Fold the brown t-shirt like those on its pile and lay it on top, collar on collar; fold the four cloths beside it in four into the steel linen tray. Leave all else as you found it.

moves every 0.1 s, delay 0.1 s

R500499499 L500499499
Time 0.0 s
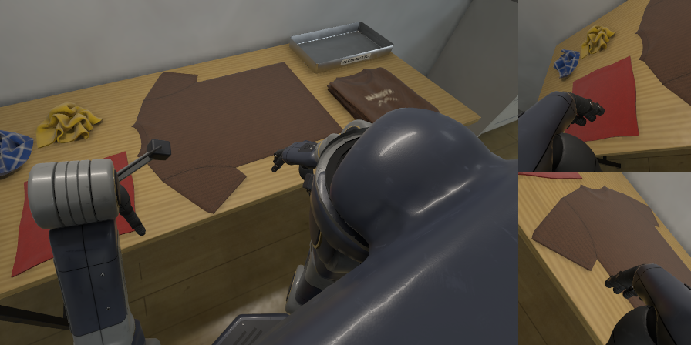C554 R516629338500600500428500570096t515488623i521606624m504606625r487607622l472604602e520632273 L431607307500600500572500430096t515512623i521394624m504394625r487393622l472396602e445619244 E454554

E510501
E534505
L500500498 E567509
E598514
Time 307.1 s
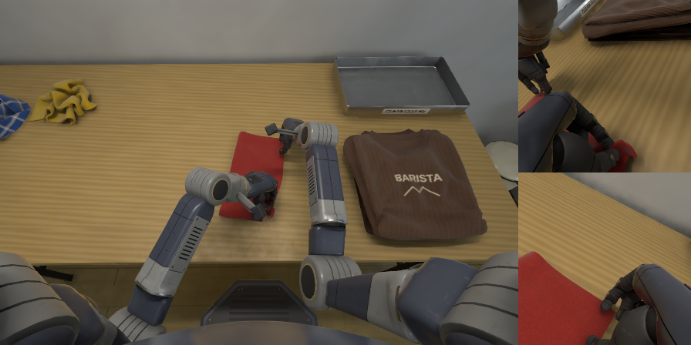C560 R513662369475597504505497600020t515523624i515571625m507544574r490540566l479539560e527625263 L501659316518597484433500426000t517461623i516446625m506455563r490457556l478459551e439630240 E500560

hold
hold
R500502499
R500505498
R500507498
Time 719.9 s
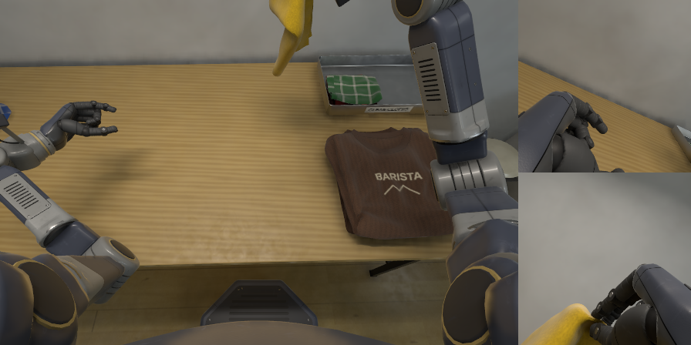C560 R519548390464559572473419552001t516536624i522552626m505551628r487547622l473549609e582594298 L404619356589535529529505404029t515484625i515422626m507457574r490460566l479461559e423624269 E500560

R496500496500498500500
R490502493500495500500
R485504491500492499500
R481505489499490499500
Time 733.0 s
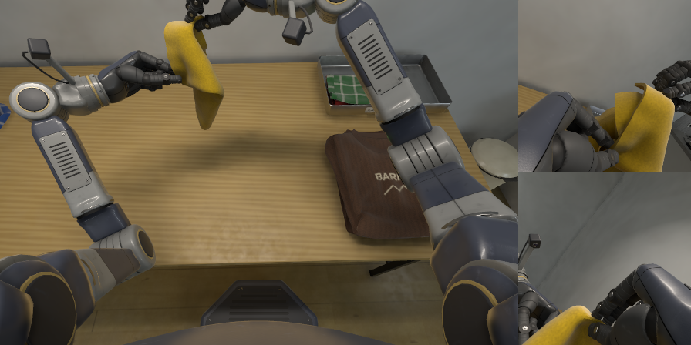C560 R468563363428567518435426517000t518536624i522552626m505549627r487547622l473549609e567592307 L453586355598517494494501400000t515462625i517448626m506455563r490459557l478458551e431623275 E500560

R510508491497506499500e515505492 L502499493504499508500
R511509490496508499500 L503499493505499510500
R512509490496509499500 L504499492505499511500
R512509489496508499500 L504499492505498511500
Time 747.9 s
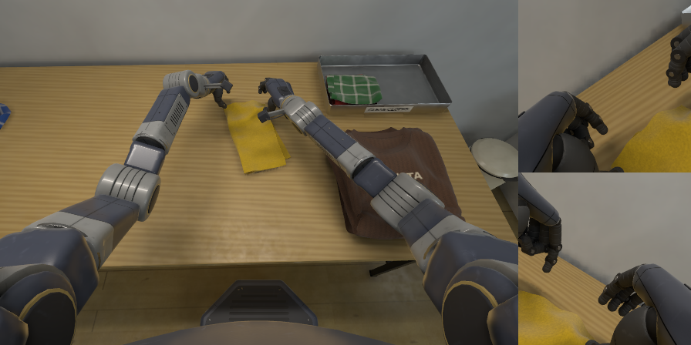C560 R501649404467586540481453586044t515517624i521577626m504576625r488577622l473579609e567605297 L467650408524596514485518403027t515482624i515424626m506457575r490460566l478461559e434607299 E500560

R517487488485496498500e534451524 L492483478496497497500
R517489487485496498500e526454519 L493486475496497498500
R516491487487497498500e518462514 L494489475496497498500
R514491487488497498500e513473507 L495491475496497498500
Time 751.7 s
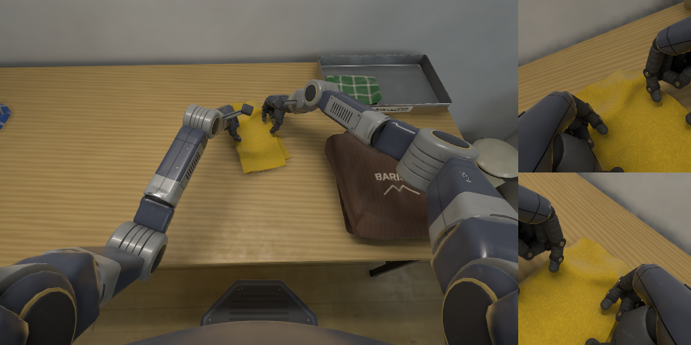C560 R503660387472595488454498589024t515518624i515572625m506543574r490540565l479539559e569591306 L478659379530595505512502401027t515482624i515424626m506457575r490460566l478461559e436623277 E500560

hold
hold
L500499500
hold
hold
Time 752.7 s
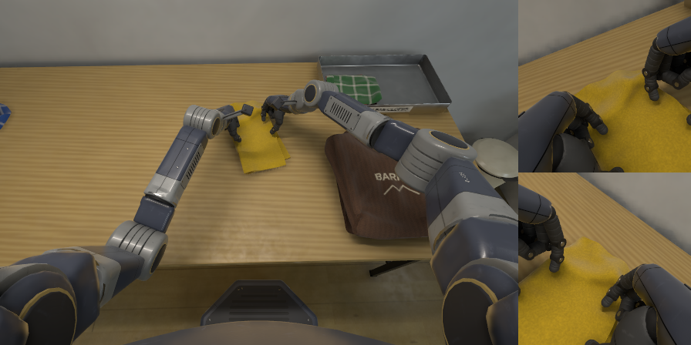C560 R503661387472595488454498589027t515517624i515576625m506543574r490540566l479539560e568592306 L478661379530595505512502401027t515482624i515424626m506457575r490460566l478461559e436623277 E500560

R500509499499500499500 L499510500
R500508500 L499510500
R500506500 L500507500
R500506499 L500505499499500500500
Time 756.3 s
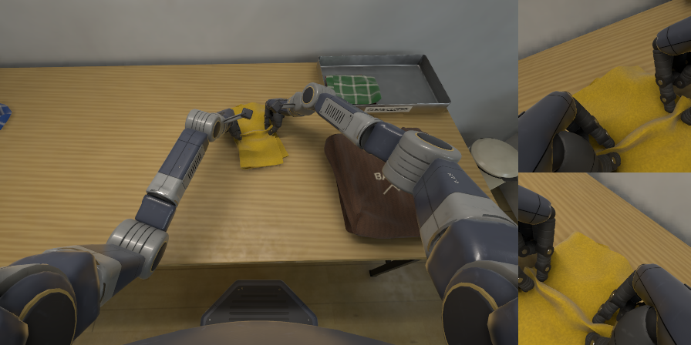C560 R503665389473595487454499589005t517525624i517546624m506544569r490540561l479540555e564593308 L478664381531595505512501401000t516465625i517446626m507456564r490459557l478459552e436623279 E500560

R501492499501500500500t499520495i503484492m500500497l500500498e507496500 L499493499m500499499l500499499
R501487498m500500497r500501497l500500498e509495500 L499488498m500499499r500499499
R501483498m500500497l500500498e508493501 L499482498501500500500r499498499
R500480498501500501500m500500497r500501498l500501498e508492501 L499480498
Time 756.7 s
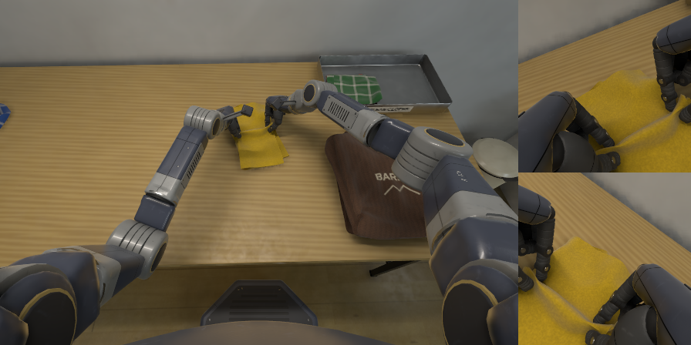C560 R503660388473595487454499589003t518527624i518547624m506544565r490541558l479540553e568590307 L478659380531595505512502401000t516465625i517446626m507455563r490458556l478458551e436623278 E500560

R501480498m500501498r500501498 L499480499501500500500
R501482499501500500500l500501499 L499481500
R501483500m500501499r499501499l500501499 L499483499501500501500
R500485499501500500500r499501499 L499484499
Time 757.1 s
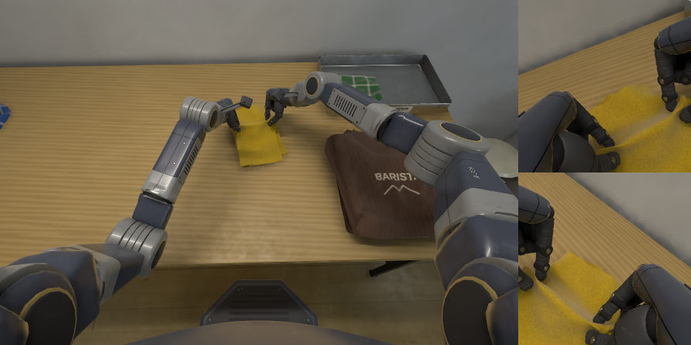C560 R503652388472595489455497589003t518527624i518547624m506545563r490542556l478541551e572587308 L478652380530595507512503401000t516465625i517446626m507455563r489457556l478458551e436622279 E500560

R500487498r499502499 L500488499
R501490498 L500491499
hold
L499498499
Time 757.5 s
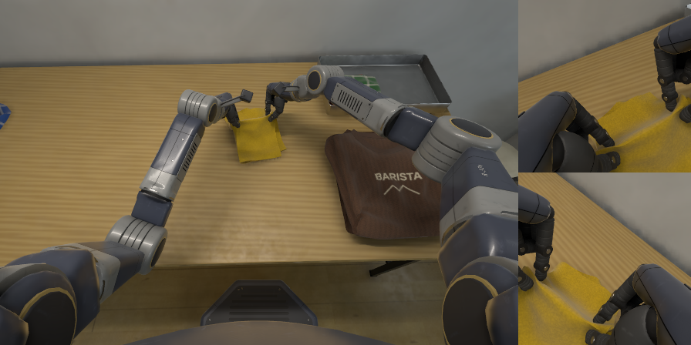C560 R503649388472595489455497589004t518527624i518547624m506545563r490543556l478542551e574585308 L478648380530595507512504401000t516465625i517446626m507455563r489457556l478458551e436622280 E500560

hold
R500499499
hold
R500498499 L499498499
R500494499501500500500 L499494499501500500500
R500489498 L499489499
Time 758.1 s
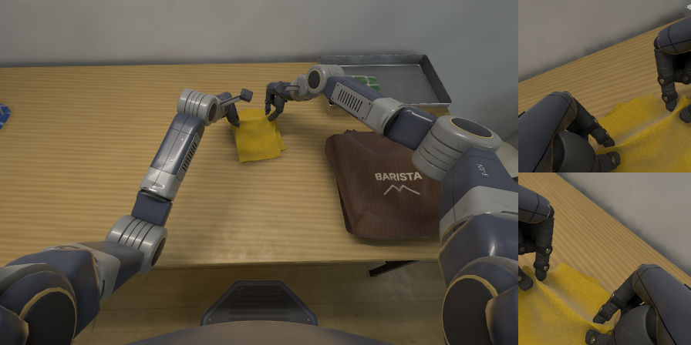C560 R503648388472595490455496589004t518527624i518547624m506545563r489543556l478542551e574585308 L478647380530595507512504401000t516465625i517446626m507455563r489457556l478458551e436621280 E500560

R501483498502501501500 L500483499502501500500
R501478498e509488501 L500478499503501501500
R500474498502500501500 L499475498502501501500
R501472498503501500500 L500473499503501501500
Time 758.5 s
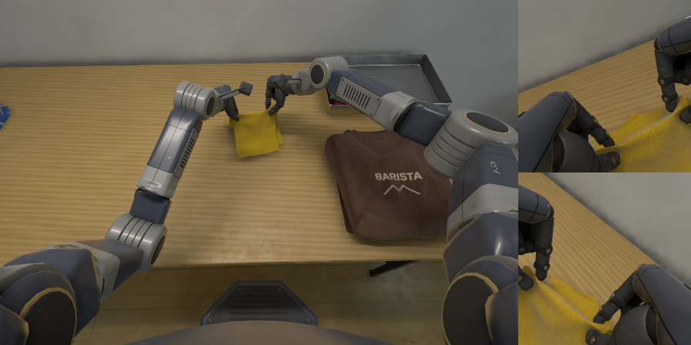C560 R503639388471595492456493589004t518528624i518547624m506545563r489543556l478542551e578580308 L478638380529595510511507401000t516465625i517445626m507455563r489457556l478458551e436621281 E500560

R501472497505503501500 L500472499505503501500
R502472496506504501500 L501472498506504501500
R503473493507504502500e516484496 L502473497507505502500
R505473491508505502500e518486493 L503473497508505502500
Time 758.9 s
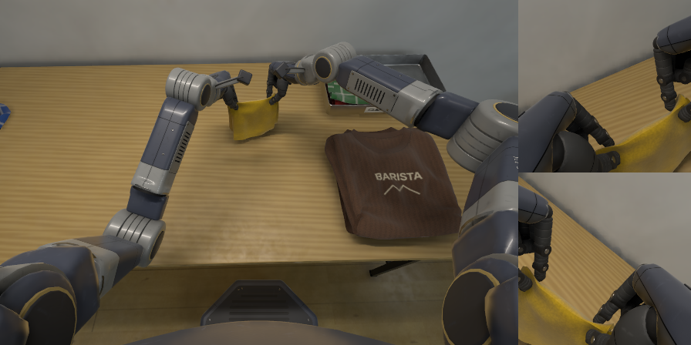C560 R504627387469595502461485591003t518528624i518548625m506545563r489543556l478542551e585574306 L478627380528595517506516401000t517464625i517445627m507455563r489457556l478458551e435620283 E500560

R506473491508505502500e518490491 L504473497508506502500
R506473490508505502500e516493491 L504473497508506502500
R505474489508506501500e514498490 L504474498509506501500
R504474489509507501500e511504490 L503474497509507501500
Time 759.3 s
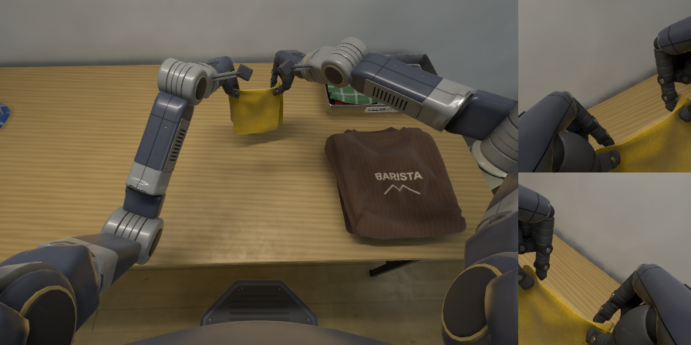C560 R506616384468593517469473591003t518529624i518548625m506545563r489543556l478542551e593571302 L480615380527593526497528404000t517464625i517445627m507455563r489457556l478458551e434619284 E500560

R504474489510507501500e509508490 L503474496509507501500
R504475489509507501500t499516496 L503474496510507500500
R503477490508506501500 L503477496509507500500
R503480490508505500500 L502480497508506501500
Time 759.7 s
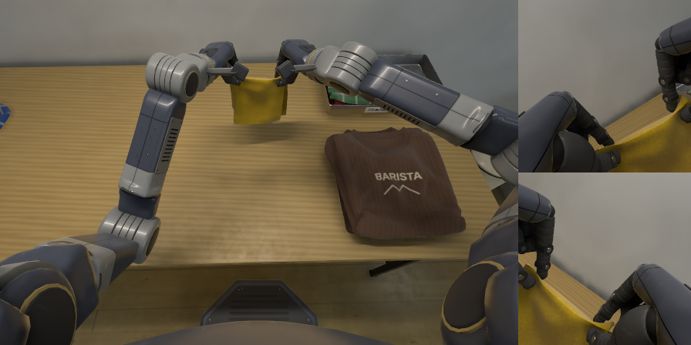C560 R508605380469589533479460589002t518529624i517549625m506545563r489543556l478542551e596575297 L482604379530589535486541410000t518464625i516445627m507455563r489457556l478458551e433619284 E500560

R502485492506504500500i503481491 L502484497506504500500
R501489494504503500500 L501489497504503500500e495498502
R500494497502502500500 L500494498
hold
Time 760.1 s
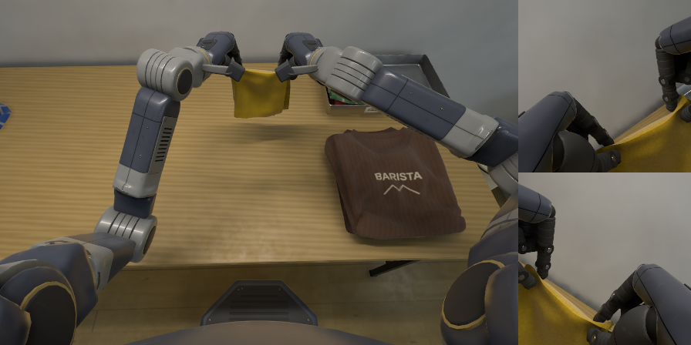C560 R509600378470587540483454587002t518530624i517549625m506545563r489543556l478542551e597578296 L482599379531586540482546413000t518464625i516445627m507455563r489457556l478458551e431618284 E500560

hold
hold
hold
R500499498
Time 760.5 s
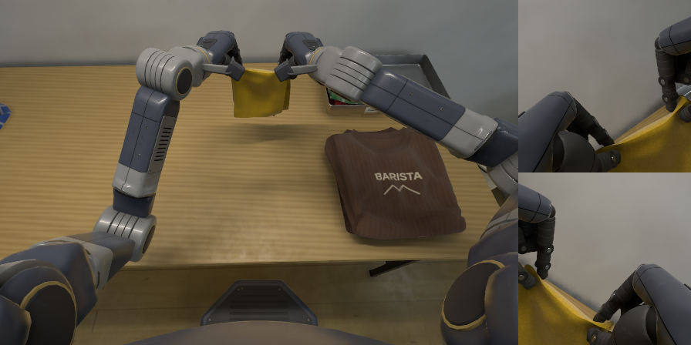C560 R509600378470587540484454587002t518530624i517549625m506545563r489543556l478542551e597578296 L482599378531586539482546413000t518464625i516445627m507455563r489457556l478458551e431618284 E500560

hold
hold
hold
hold
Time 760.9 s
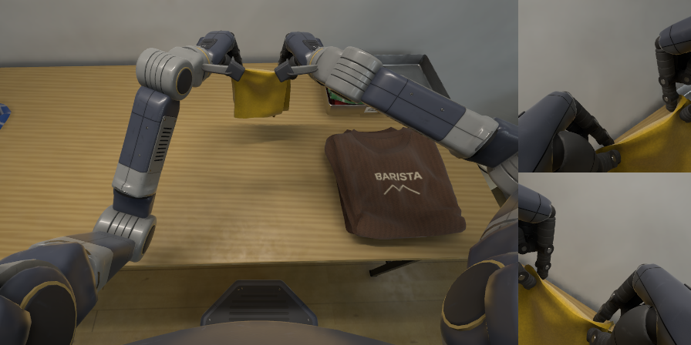C560 R509600378470587540483454587002t518530624i517549625m506545563r489543556l478542551e597578296 L482599378531586539482546413000t518464625i516445627m507455563r489457556l478458551e431618284 E500560

hold
hold
hold
hold
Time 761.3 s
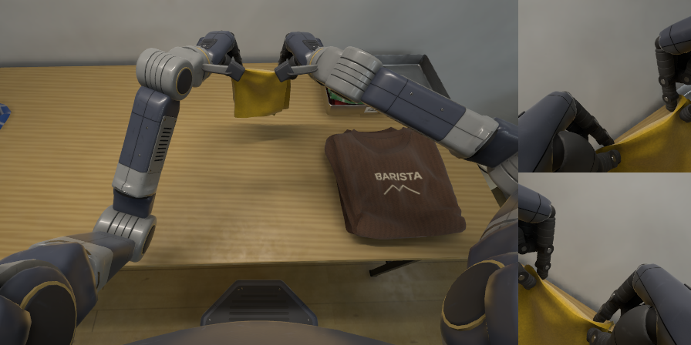C560 R509600378470587540483454587002t518530624i517549625m506545563r489543556l478542551e597578296 L482599378531586539482546413000t518464625i516445627m507455563r489457556l478458551e431618284 E500560

hold
B500497500
B501489500
B502480500
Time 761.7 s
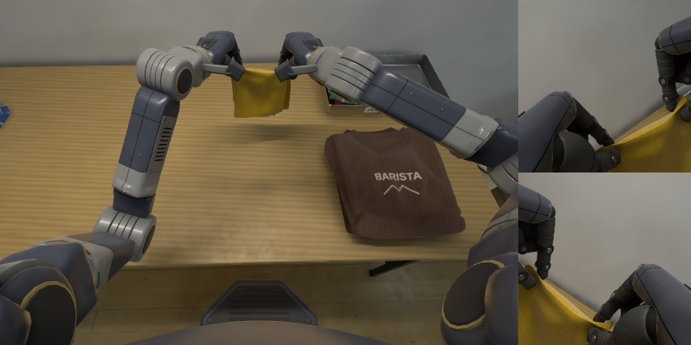C560 R509600378471587540483454587002t518530624i517549625m506545563r489543556l478542551e598578296 L483599378531586539482546413000t518464625i516445627m507455563r489457556l478458551e433618284 E500560

B503471500
B503463500
B504456500
B505450500
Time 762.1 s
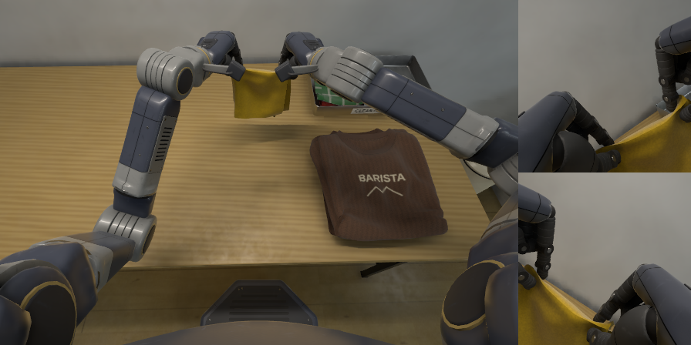C560 R509600378471587540484454587002t518530624i517549625m506545563r489543556l478542551e597578295 L483599378531586539482546413000t518464625i516445627m507455563r489457556l478458551e432618284 E500560

B505444500
B505440500
B505437500
B506435500
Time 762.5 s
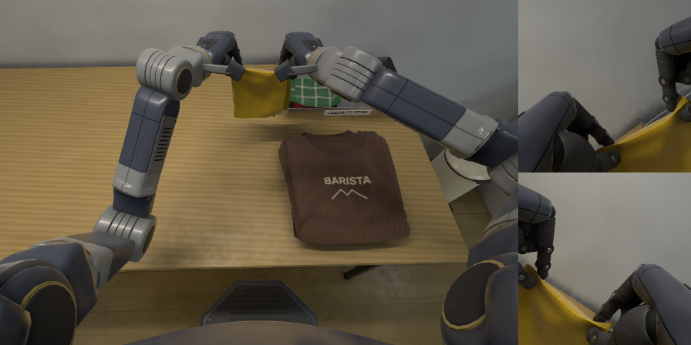C560 R509600378471587540483454587002t518530624i517549625m506545563r489543556l478542551e597578296 L482599378531586539482546413000t518464625i516445627m507455563r489457556l478458551e431618284 E500560

B506434500
B506434500
B506436500
B506439500
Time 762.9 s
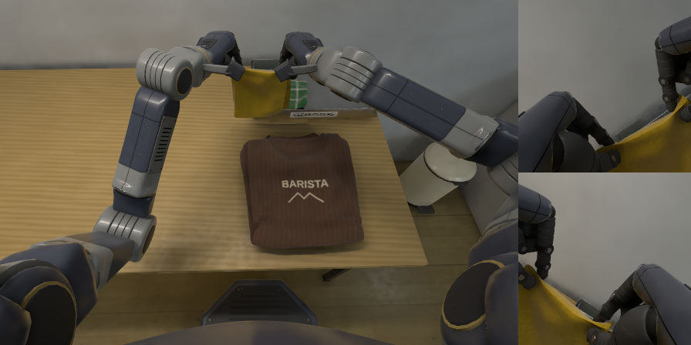C560 R509600378470587540484454587002t518530624i517549625m506545563r489543556l478542551e596578296 L482599378531587539482546413000t518464625i516445627m507455563r489457556l478458551e431618284 E500560

B505444499
B504449500
B504455500
B504462500
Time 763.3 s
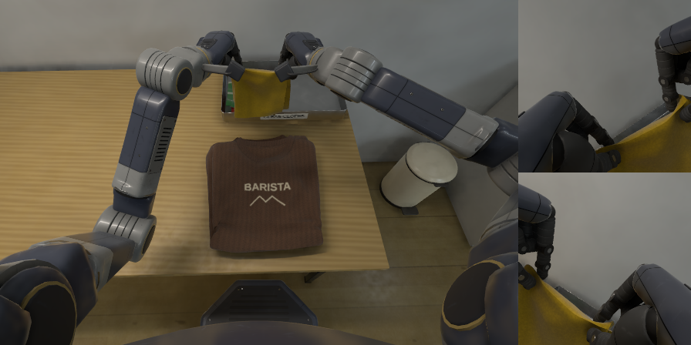C560 R509600378470587540484454587002t518530624i517549625m506545563r489543556l478542551e596578296 L482599378531587539482546413000t518464625i516445627m507455563r489457556l478458551e430618284 E500560

B503470500
B502478500
B501487500
hold
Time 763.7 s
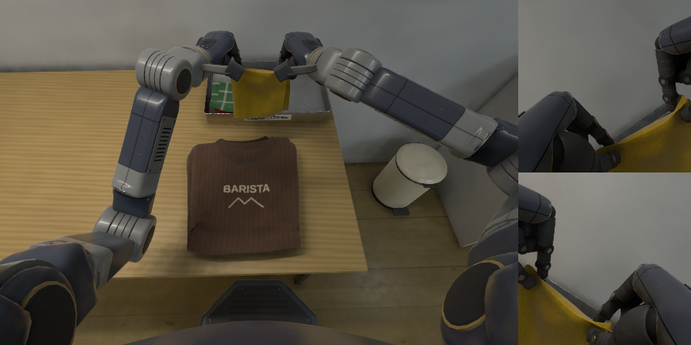C560 R508600378470587540484454587002t518530624i517549625m506545563r489543556l478542551e595578296 L482599378531587539482546413000t518464625i516445627m507455563r489457556l478458551e430618284 E500560

hold
hold
hold
hold
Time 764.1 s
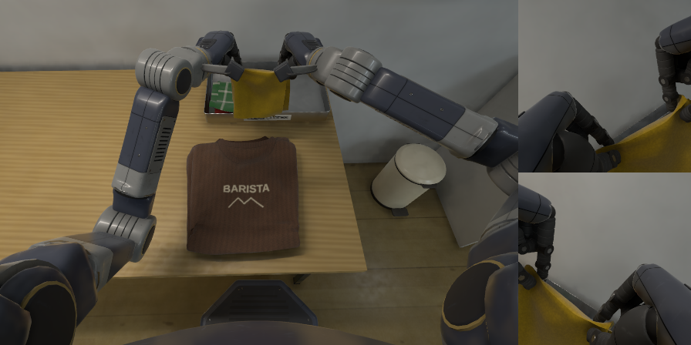C560 R509600378471587540483454587002t518530624i517549625m506545563r489543556l478542551e597578296 L483599378531586539482546413000t518464625i516445627m507455563r489457556l478458551e432618284 E500560

hold
hold
hold
hold
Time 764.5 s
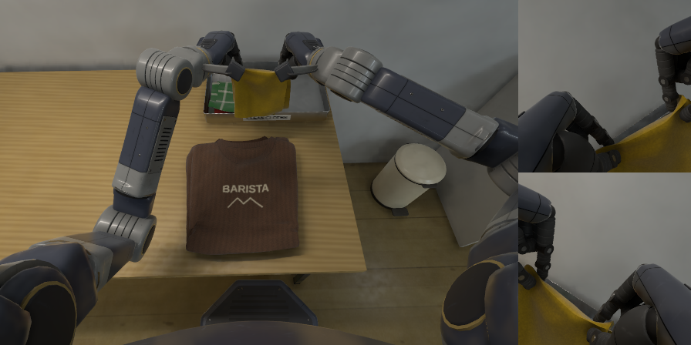C560 R509600378470587540484454587002t518530624i517549625m506545563r489543556l478542551e597578296 L482599378531586539482546413000t518464625i516445627m507455563r489457556l478458551e431618284 E500560

hold
hold
hold
hold
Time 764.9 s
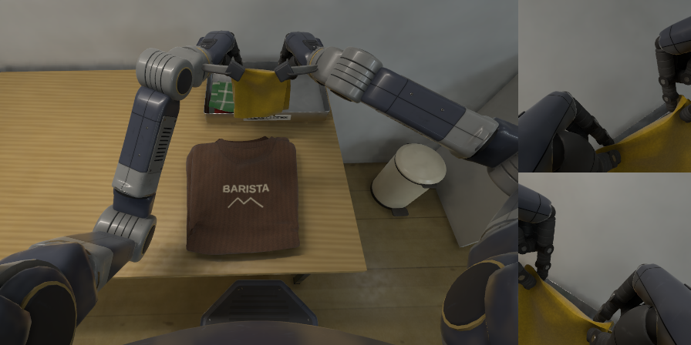C560 R509600378470587540483454587002t518530624i517549625m506545563r489543556l478542551e597578296 L482599378531586539482546413000t518464625i516445627m507455563r489457556l478458551e431618284 E500560

hold
hold
hold
hold
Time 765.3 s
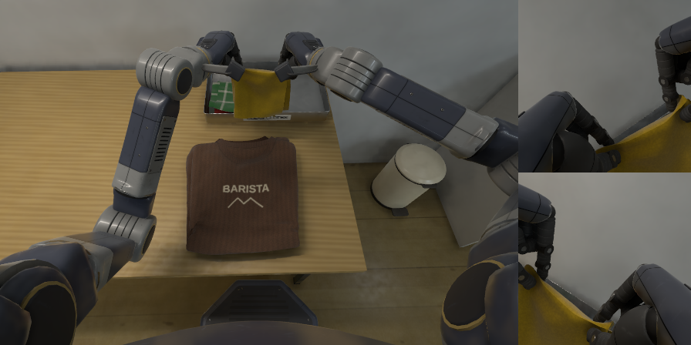C560 R509600378470587540483454587002t518530624i517549625m506545563r489543556l478542551e597578296 L482599378531586539482546413000t518464625i516445627m507455563r489457556l478458551e431618284 E500560

hold
hold
hold
hold
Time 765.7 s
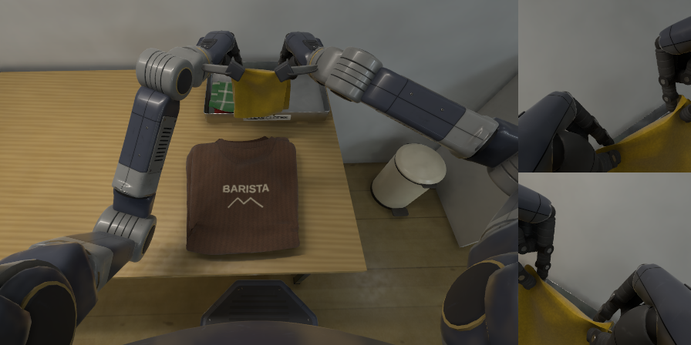C560 R509600378470587540483454587002t518530624i517549625m506545563r489543556l478542551e597578296 L482599378531586539482546413000t518464625i516445627m507455563r489457556l478458551e431618284 E500560

hold
hold
hold
Re500501502 Le500502504
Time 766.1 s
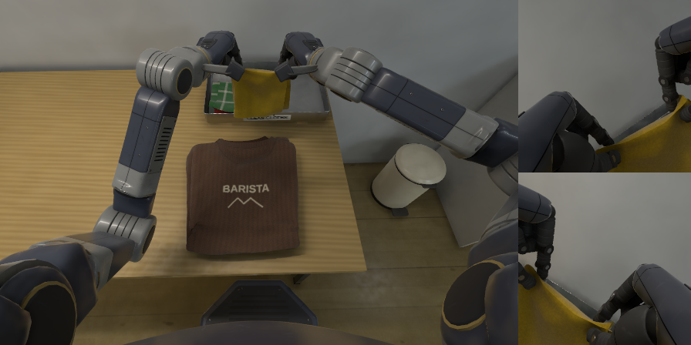C560 R509600378470587540483454587002t518530624i517549625m506545563r489543556l478542551e597578296 L482599378531586539482546413000t518464625i516445627m507455563r489457556l478458551e431618284 E500560

R500498499e500502503 L500498499e500504507
Re500503503 L500498499e499505509
Re500503504 Le499506510
Re500504504 Le499508511
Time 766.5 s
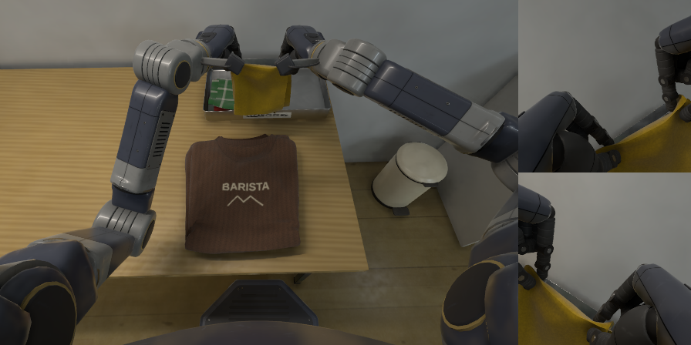C560 R509595378470587540484454587002t518530624i517549625m506545563r489543556l478542551e597575297 L482595378531586539482546413000t518464625i516445627m507455563r489457556l478458551e431616287 E500560

Re500505504 Le499509513
Re500505504 Le499509514
Re500506504 Le500509514
Re500506504 Le500508514
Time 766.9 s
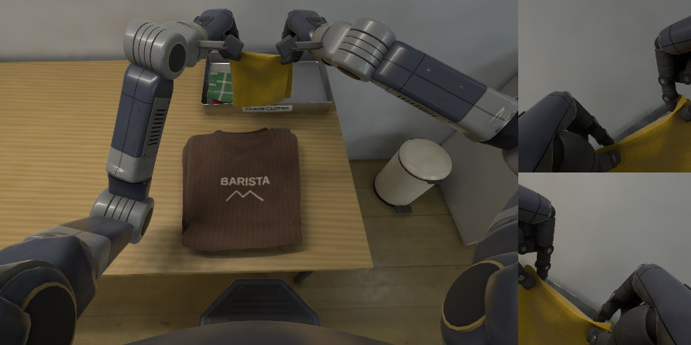C560 R509587378470587540483454587002t518530624i517549625m506545563r489543556l478542551e598569298 L482586378531586539482546413000t518464625i516445627m507455563r489457556l478458551e431612293 E500560

Re500506504 Le500508514
Re499507503 Le500508514
Re499507503 Le500507513
Re499506503 Le500506511
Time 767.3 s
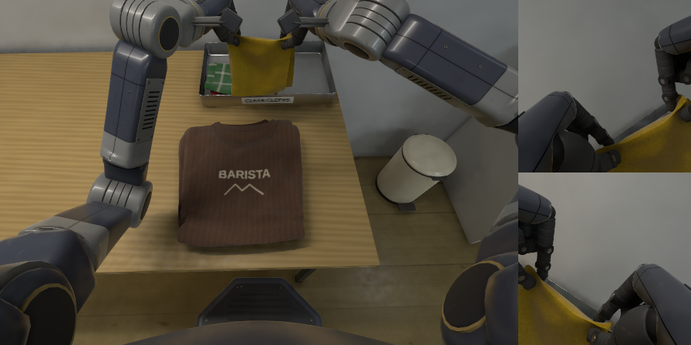C560 R509578378470587540483454587002t518530624i517549625m506545563r489543556l478542551e598563299 L482577378531587539482546413000t518464625i516445627m507455563r489457556l478458551e431607299 E500560

R500500499e499505502 Le500505509
Re499505502 Le500504507
Re499504502 L499500499e500503506
Le500503504
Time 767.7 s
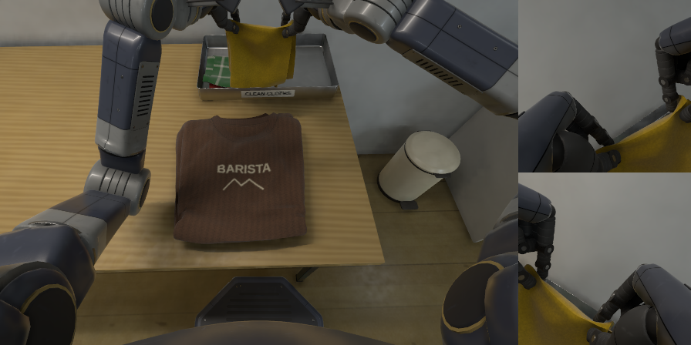C560 R509572378470587540484454587002t518530624i517549625m506545563r489543556l478542551e597559300 L482572379531586539482546413000t518464625i516445627m507455563r489457556l478458551e431603302 E500560

hold
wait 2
L500500498
hold
hold
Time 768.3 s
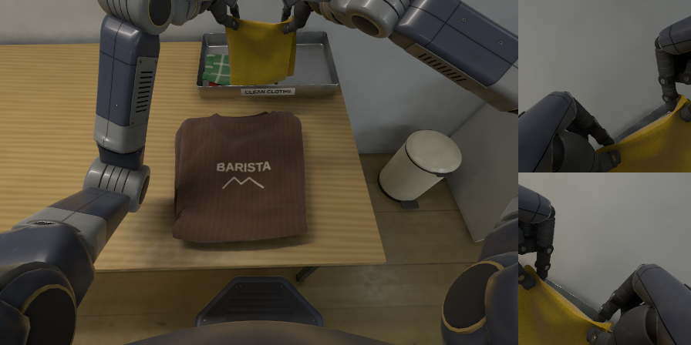C560 R509571378470587540483454587002t518530624i517549625m506545563r489543556l478542551e597558300 L483571378531586539482546413000t518464625i516445627m507455563r489457556l478458551e431603302 E500560

R502500503501500500500 L502500503501500500500
R505501508502500500500 L505501509502500500500
R509502514504500500500 L509502515504500500500
R512503519505500500500 L511502519505500500500
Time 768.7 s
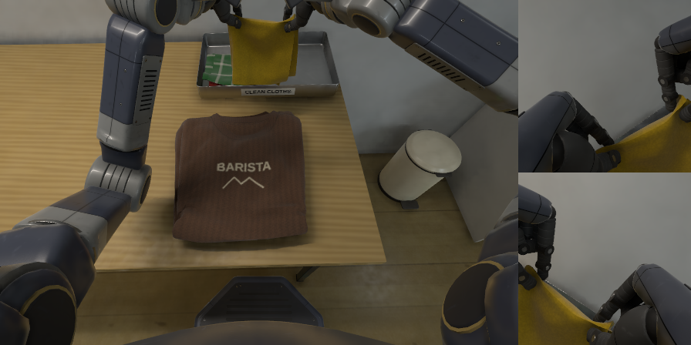C560 R511572382470586542483452586002t518530624i517549625m506545563r489543556l478542551e598560300 L485571383531585542482549415000t518464625i516445627m507455563r489457556l478458551e432602303 E500560

R513504523505500500500 L513504522505500500500
R514505525506500500500e500507499 L514504524506500500500
R514505525507500500500 L513505524507500500500
R514506524507500500500 L513506524507500499500
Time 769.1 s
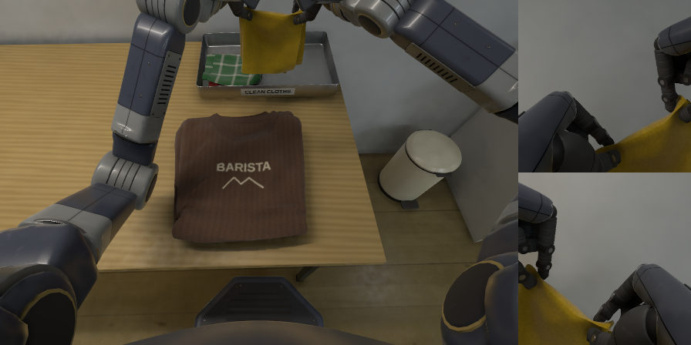C560 R517574393471582549483445582002t518530624i517549625m506545563r489543556l478542551e598563299 L491573393531582548481555419000t518463625i516445627m507455563r489457556l478458551e435601304 E500560

R513507524506500500500 L513507525507500499500
R513507525506500500500 L513507525507500500500
R513508525506501500500 L512508524506499500500
R513509524506501500500e494506504 L512509524506499500500
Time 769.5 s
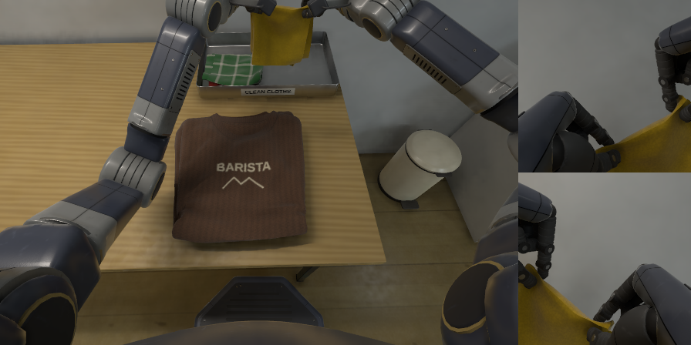C560 R523578405471577556483438577002t518530624i517549625m506545563r489543556l478542551e596568299 L497577405531577555482562424000t518463625i516445627m507455563r489457556l478458551e439600305 E500560

R512509524506500500500 L512509525506500500500
R513510525505500500500 L512510525506500499500
R512512525505500500500 L512512524505500499500
R511513524506500500500 L511513524505500500500
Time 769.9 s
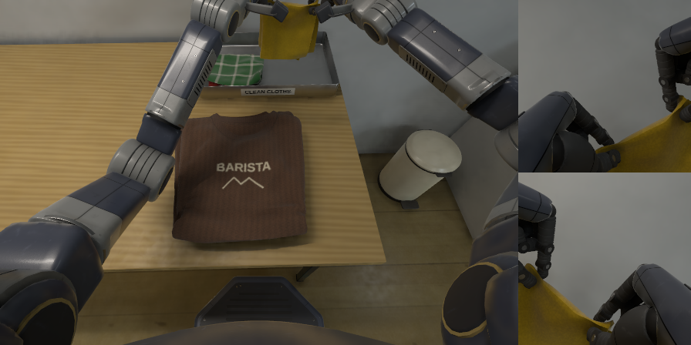C560 R529582417471573562483433572002t518530624i517549625m506545563r489543556l478542551e593568302 L502582417531573561482568428000t518463625i516445627m507455563r489457556l478458551e443597307 E500560

R511513523505500500500 L510514524506500500500
R509514523505500500500 L508515523506500500500
R507515522505501500500 L507516521505500499500
R506519520505501500500 L505517521505499499500
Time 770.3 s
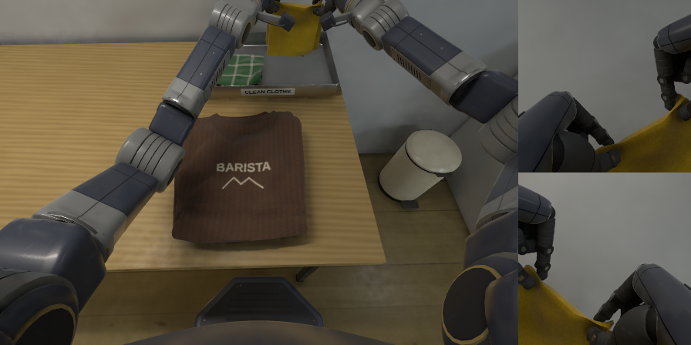C560 R533589427471569567483428567002t518530624i517550625m506545563r489543556l478542551e587568306 L507589427532568566482573434000t518463625i516445627m507455563r489457556l478458551e449592310 E500560

R505519518504500500500 L504518518504499500500
R503518515503500500500 L503518515504500500500
R502513510503500500500 L501514511
R500511506502500500500 L499510506502500500500
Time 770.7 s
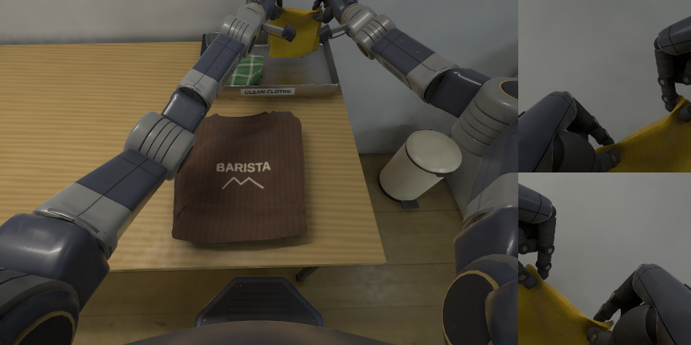C560 R535597435470565570483425563002t518531624i517550625m506545563r489543556l478542551e579569310 L509597435531565569482576437000t518463625i516445627m507455563r489457556l478458551e454585312 E500560

R500505502 L500504501
R499500499501501500500 L499501498
hold
hold
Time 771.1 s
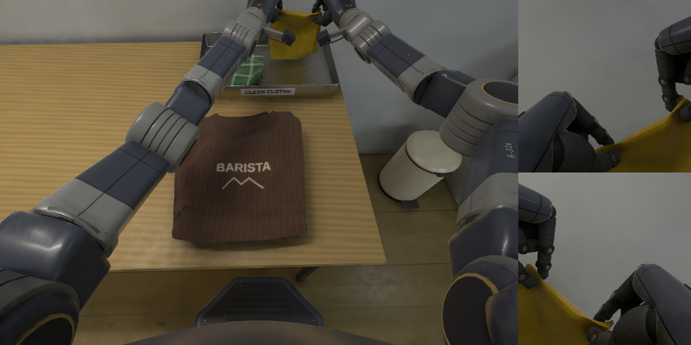C560 R535598436471564571483424563002t518531624i517550625m506545563r489543556l478542551e578570311 L509598436531564570482576438000t518463625i516445627m507455563r489457556l478458551e455583313 E500560

hold
hold
R499499497 L499499496
L498498495
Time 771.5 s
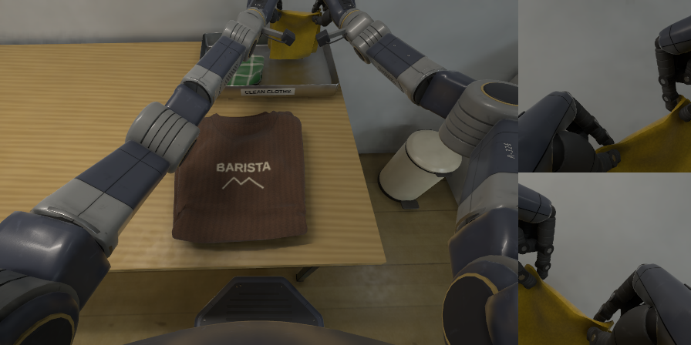C560 R535598436471564571483424563002t518531624i517550625m506545563r489543556l478542551e578570311 L509598436531564570482576438000t518463625i516445627m507455563r489457556l478458551e455584313 E500560

hold
L499499497
hold
hold
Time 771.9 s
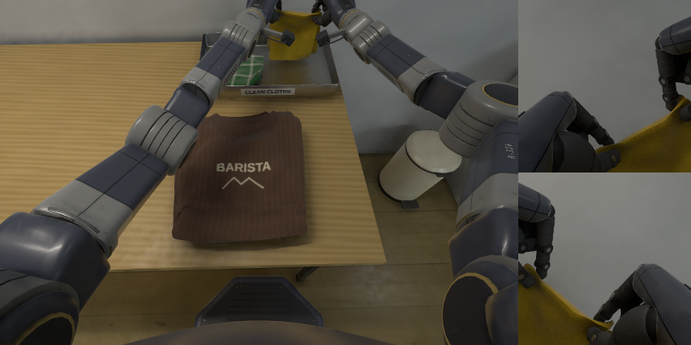C560 R535598436471564571484424563002t518531624i517550625m506545563r489543556l478542551e578571311 L508598436531564570482576438000t518463625i516445627m507455563r489457556l478458551e455584313 E500560

hold
hold
hold
hold
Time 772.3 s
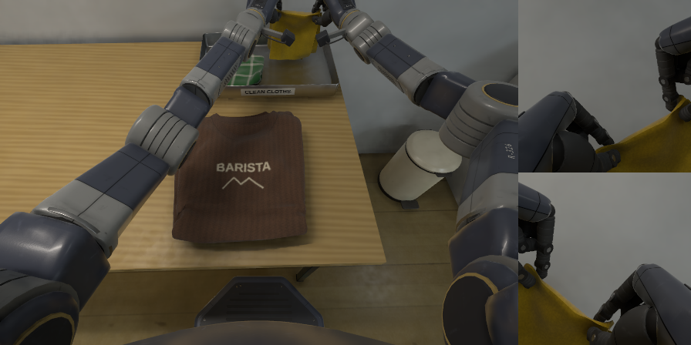C560 R535598436471564571484424563002t518531624i517550625m506545563r489543556l478542551e578571311 L509598436531564570482576438000t518463625i516445627m507455563r489457556l478458551e455584313 E500560

hold
hold
hold
hold
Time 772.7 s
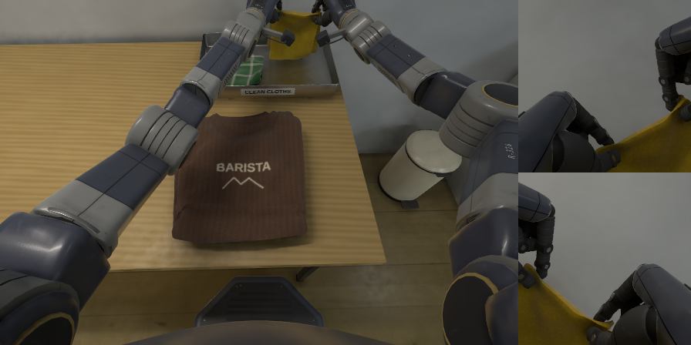C560 R535598436471564571484424563002t518531624i517550625m506545563r489543556l478542551e578571311 L509598436531564570482576438000t518463625i516445627m507455563r489457556l478458551e455584313 E500560

hold
hold
hold
hold
hold
